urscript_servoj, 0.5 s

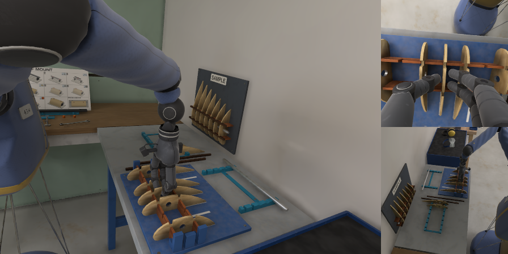R joints 131 54 -128 128 -71 17 59, 593 -316 65, 0 4 -100, -18 98 4, 15, tips 0 -20 176, 15 18 178, -15 18 178. Torso joints 576. Base. Camera 439 -945 497, 32 89 -32, 95 -30 11
servoj([2.2905, 0.9403, -2.2315, 2.2378, -1.2453, 0.2989, 1.0325])
rq_move(229)
set_thumb([0.000, -0.020, 0.176])
set_index([0.015, 0.018, 0.178])
set_middle([-0.015, 0.018, 0.178])
set_torso([0.576])
set_base([0.000, 0.000, 0.0000])

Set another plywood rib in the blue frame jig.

servoj([2.3411, 0.9181, -2.2098, 2.2287, -1.2677, 0.3663, 1.0447])
set_index([0.015, 0.019, 0.178])
set_base([0.000, 0.000, -0.0001])
